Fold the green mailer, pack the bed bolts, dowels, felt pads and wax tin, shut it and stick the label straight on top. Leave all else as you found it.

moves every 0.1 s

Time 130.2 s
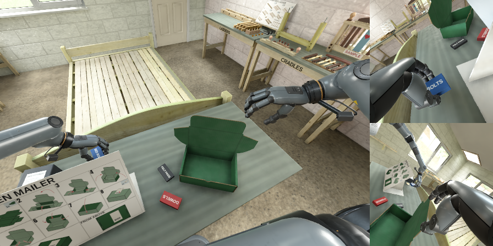C548 R555587335459591506410459515060t516508623i527585625m506585624r484585621e617575249 L398647336508599489421500438039t517482623i526427624m506427625r485427621e375556254 E485548

L529456515e500476504
L533461517e504480510
L536463519
L537463519
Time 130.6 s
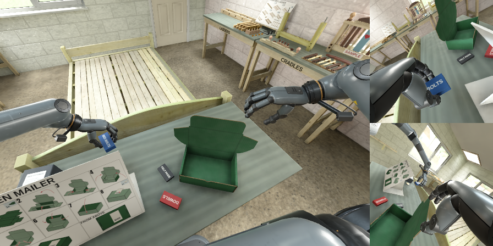C548 R555588335459591506410459515060t516508623i527585625m506585624r484585621e617575248 L411633343508599489421499438039t517482623i526427624m506427625r485427621e375547257 E485548

L538462519
L538464518500501500500e510485515
L541468513500502500500e511485516
L545472507500503499500e511485514
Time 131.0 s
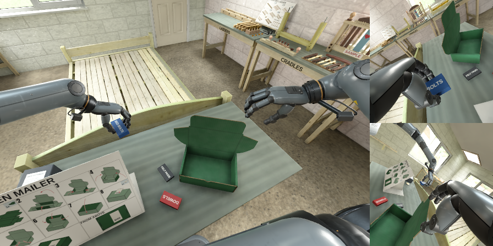C548 R555588335459591506410459515060t516508623i527585625m506585624r484585621e617575248 L430616350508599488420499440039t517482623i526427624m506427625r485427621e379541263 E485548

L549482497500506499500
L551492486501508500500
L551499478501509500500
L549503474500510499500e508494509
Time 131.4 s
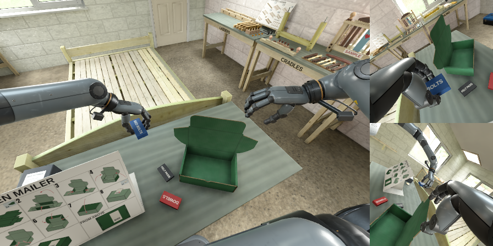C548 R555587335459591506410459515060t516508623i527585625m506585624r484585621e617575248 L449613345507599488415499448039t517482623i526427624m506427625r485427621e383537268 E485548

L549505474500510499500e511496513
L549506475500510500500e512499514
L549507475500510500500e515499516
L549508477500510499500
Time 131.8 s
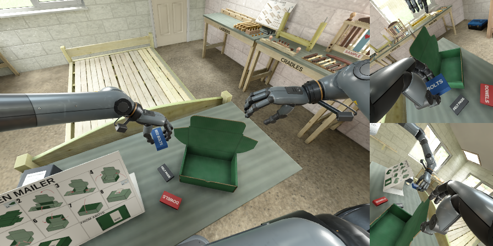C548 R555588335459591506410459515060t516508623i527585625m506585624r484585621e617575248 L473616333505599487407499463039t517482623i526427624m506427625r485427621e388536274 E485548

L550511480500509499500
L551515485500508500500
L551518490500508500500e535508527
L550521495500507499500
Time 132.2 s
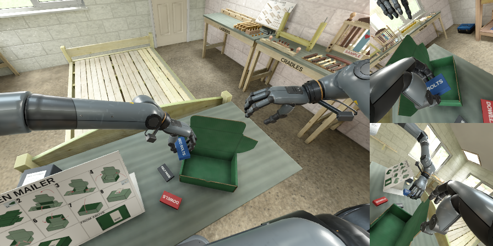C548 R555587335459591506410459515060t516508623i527585625m506585624r484585621e617575249 L492622328503599486403499474039t517482623i526427624m506427625r485427621e401539284 E485548

L550523498501506499500
L549523498501506500500
Re500500499 L549523498500506500500e544522517
L549524498500506499500e545525513
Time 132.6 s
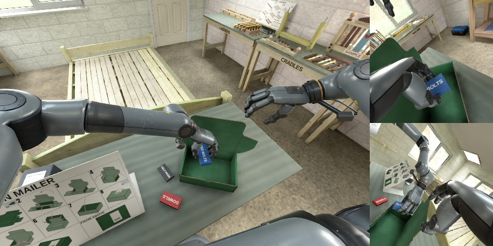C548 R555587335459591506410459515060t516508623i527585625m506585624r484585621e617575248 L516634327501599485401499484039t517482623i526427624m506427625r485427621e419548293 E485548

L547528499501506499500e545528508
L542534499501505500500e544532503
L532540499501504500500e539535498
L520547500e531538493
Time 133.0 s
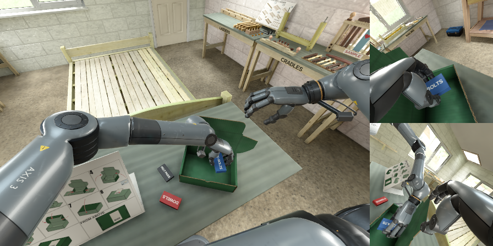C548 R555588335459591506410459515060t516508623i527585625m506585624r484585621e616575248 L532650327500599485400499492039t517482623i526427624m506427625r485427621e437562295 E485548

L510552501501501499500e526540489
L503554501e521544483
L499546501e515542481
L498531500e509532484
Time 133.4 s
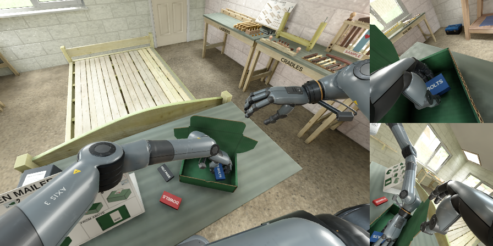C548 R555588335459591506410459515060t516508623i527585625m506585624r484585621e617575248 L534671327501599485400500493039t517482623i526427624m506427625r485427621e447580288 E485548

L498516500t501494500m500502499e505518491
L499506500e502507496
Le500502499
hold
hold
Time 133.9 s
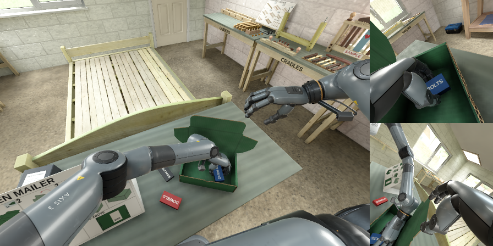C548 R555588335459591506410459515060t516508623i527585625m506585624r484585621e617575248 L534674327501599486400500493039t517482624i526427624m506427624r485427621e449585285 E485548

Lt500497500i500501500m500501500r500501500
L500498500t499500500i500501500m500501500r500499500
L500497500t500501500i500499500m500499500
L499494500t500501500i500498500m500498500r500498500
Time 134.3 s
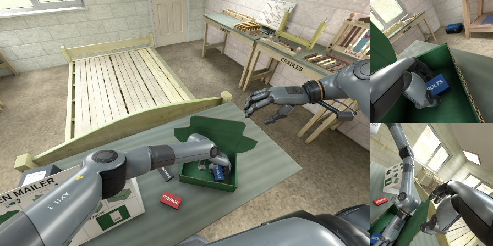C548 R555588335459591506410459515060t516508623i527585625m506585624r484585621e617575248 L534673327501599486400500492042t517484624i526426625m506426624r485426621e448584286 E485548

L499478500t500502500i500497500m500497500r500497500
L499461500t500503500i500497500m500497500r500497500
L494452498500497500500t500507500i501492500m500492500r499491500e470467516
L487454495500494501500t500512499i501487500m500487500r499486500
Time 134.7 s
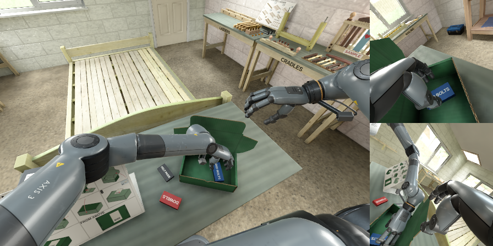C548 R555588335459591506410459515060t516508623i527585625m506585624r484585621e616575248 L532656327501599487401500489053t517489624i527419625m506419624r484419621e439575291 E485548

L477467489501489502500t500512499i501486500m500486500r499486500
L468482484501485501500r499491500
L464492481501483501500t500504500
L464498481501482501500
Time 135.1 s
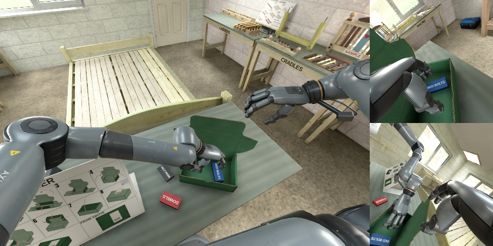C548 R555588335459591506410459515060t516508623i527585625m506585624r484585621e617575248 L519649320501599490405498467075t517499623i528408625m506408624r483407621e421563292 E485548

L465500481501481501500
L465501482501481501500
L465500483501482501500
L465501484501482502500
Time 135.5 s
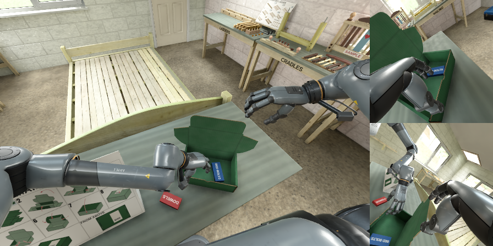C548 R555587335459591506410459515060t516508623i527585625m506585624r484585621e617575248 L504648313503600493418498443075t517499624i528408625m506408624r483407621e402573280 E485548

L464501484501482502500
L464501484502482502500e472513467
L464501483502482502500e474510466
L465501483501482502500e476509465
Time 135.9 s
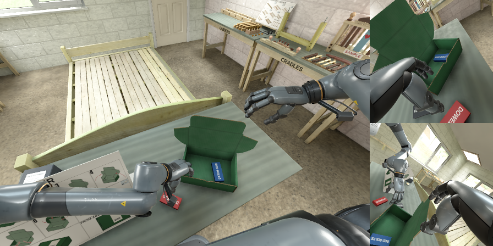C548 R555588335459591506410459515060t516508623i527585625m506585624r484585621e617575248 L490649307502600496434498425075t517499624i528408625m506408624r483407621e389579265 E485548

L465501484501482502500e479507465
L466503484502482502500e481505466
L469510485502484501500
L474517487501487501500
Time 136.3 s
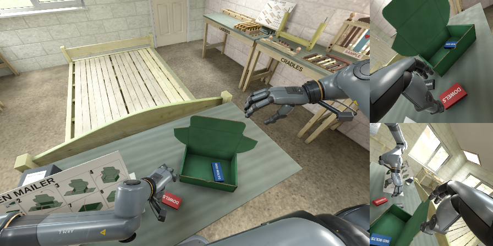C548 R555588335459591506410459515060t516508623i527585625m506585624r484585621e617575249 L476650300501600499456500410075t517499624i528408625m506408624r483407621e381582250 E485548

L485513493500492501500
L495506498
L500501500
hold
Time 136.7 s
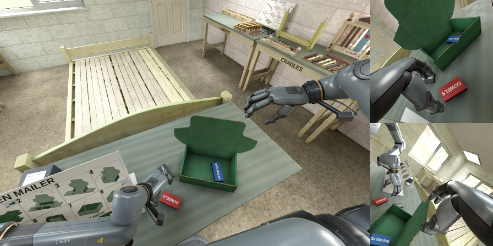C548 R555588335459591506410459515060t516508623i527585625m506585624r484585621e617575248 L472654298500600499462500407075t517499624i528408625m506408624r483407621e380584245 E485548

hold
hold
L507511497t500495500i499505500m500505500r500504500
L514522495
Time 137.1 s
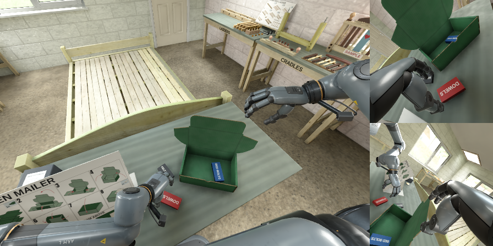C548 R555588335459591506410459515060t516508623i527585625m506585624r484585621e617575249 L474657297500600499462499407070t517497624i527410625m506410624r483409621e381585246 E485548

L517526494t500495500i500505500m500505500r500504500e515521504
L515526495t500497500m500501500r500503500e515519503
L510529496t500494500i500503500m500501500e513517499
L505529498t500499500i500501500e511514497
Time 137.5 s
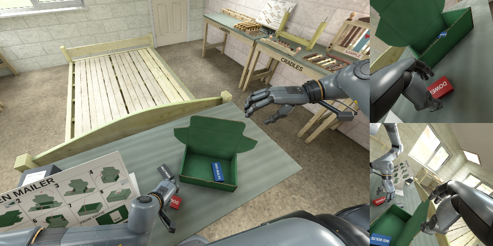C548 R555588335459591506410459515060t516508623i527585625m506585624r484585621e616575248 L479669295500600499462499407061t517491624i527415625m506413624r484413621e387594246 E485548

L501524499r500501500
L500516499
L500508499
hold
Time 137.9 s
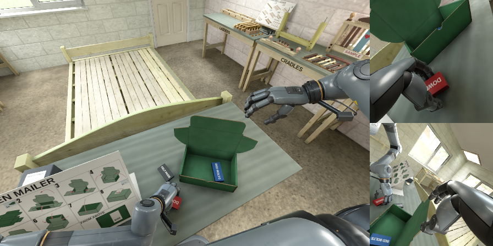C548 R555588335459591506410459515060t516508623i527585625m506585624r484585621e617575248 L479675295500600499462499407062t517493624i527415625m506413624r484413621e389597245 E485548

L500500500
hold
Lt500497500i500503500m500503500r500503500
Lt500495500i499505500m500505500r500505500
Lt500495500i500505500m500505500
Lt500495500i500505500m500505500r500505500
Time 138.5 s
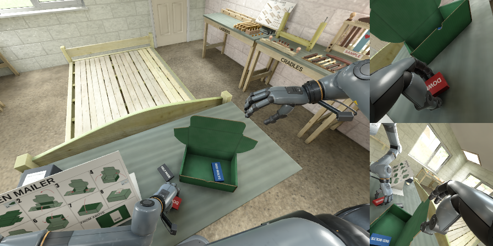C548 R555588335459591506410459515060t516508623i527585625m506585624r484585621e617575248 L479675295500600499462499407053t517488624i527419625m506418625r484418621e389597245 E485548

Lt500496500i500505500m500505500r500505500
Lt500496500i500505500m500505500r500505500
Lt500496500i500505500m500505500r500505500
Lt500496500i500505500m500505500r500505500
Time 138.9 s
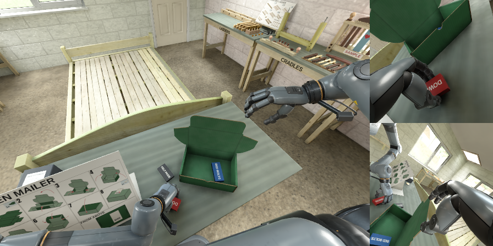C548 R555588335459591506410459515060t516508623i527585625m506585624r484585621e617575248 L479675295500600499462499407044t517484624i526425625m506424625r485424621e389597245 E485548

Lt500501500i500501500m500505500r500505500
Lt500498500i500501500m500500499r500501500
Lt500495500i500501500m500499500r500501500
Lt500494500i500502500m500500499
Lt500494499m500501500
Lt500495499
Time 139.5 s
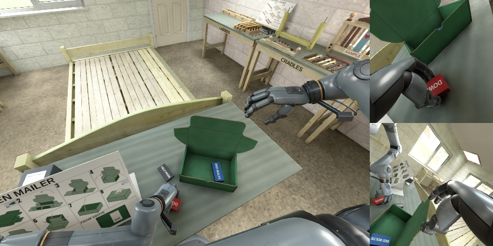C548 R555588335459591506410459515060t516508623i527585625m506585624r484585621e617575249 L479675295500600499462499407043t517484624i526426625m506425624r485426622e389597245 E485548

hold
L500499500
L500492500
L500483500
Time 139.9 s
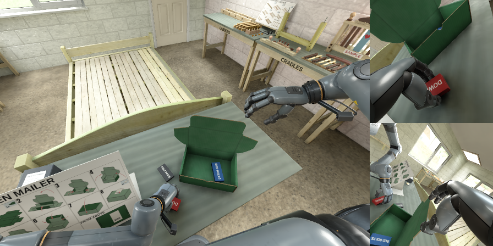C548 R555588335459591506410459515060t516508623i527585625m506585624r484585621e617575248 L479674295500600499462499407043t517484623i526426625m506425625r485425622e389597245 E485548

L499474501
L500466501e491486508
L501457503500502500500e490481512
L504452505500505500500e492478515
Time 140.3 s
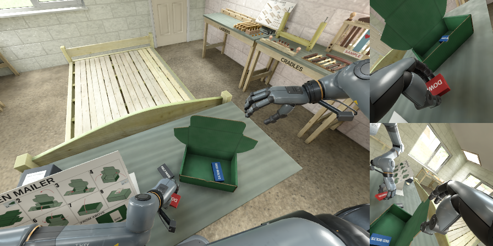C548 R555587335459591506410459515060t516508623i527585625m506585624r484585621e617575249 L480659296500600499461500408043t517484623i526426625m506425625r485425622e385590248 E485548

L509461511500511501500e496477521
L514475516500517501500e501479526
L517487520500519500500e505481528
L517495521500519500500e508482528
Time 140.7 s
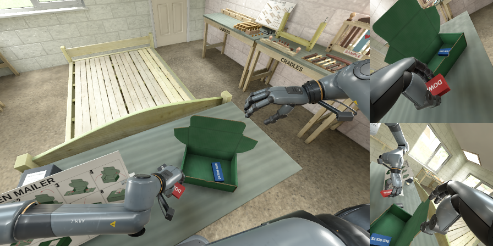C548 R555588335459591506410459515060t516508623i527585625m506585624r484585621e617575249 L484648301500600500445499416043t517484623i526426625m506425625r485425622e385582258 E485548

L517498520500519499500e510482527
L516500519500519499500
L516500519500519500500
L516500519501519500500
